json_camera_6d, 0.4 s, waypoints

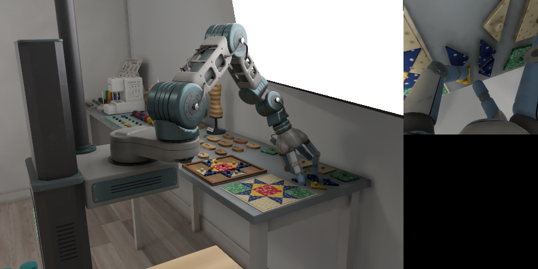R 354 126 1198, 50 86 2, 78 -44 -44, 16, tips 0 -18 157, 124 0 138, 0 18 157, -124 0 138. Base. Camera 465, -3 -97 -24
{"arm": {"position": [0.354, 0.126, 1.198], "rotation": [0.367, -0.237, 0.900, 0.784, -0.443, -0.436], "gripper": 0.016, "thumb": [0.000, -0.018, 0.157], "index": [0.124, 0.000, 0.138], "middle": [0.000, 0.018, 0.157], "ring": [-0.124, 0.000, 0.138]}, "base": [0.000, 0.000, 0.000]}

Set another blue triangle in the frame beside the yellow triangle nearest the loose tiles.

{"arm": {"position": [0.326, 0.115, 1.246], "rotation": [0.365, -0.237, 0.900, 0.784, -0.443, -0.435], "gripper": 0.017, "thumb": [0.000, -0.018, 0.157], "index": [0.123, 0.000, 0.139], "middle": [0.000, 0.018, 0.157], "ring": [-0.124, 0.000, 0.138]}, "base": [0.000, 0.000, 0.001]}
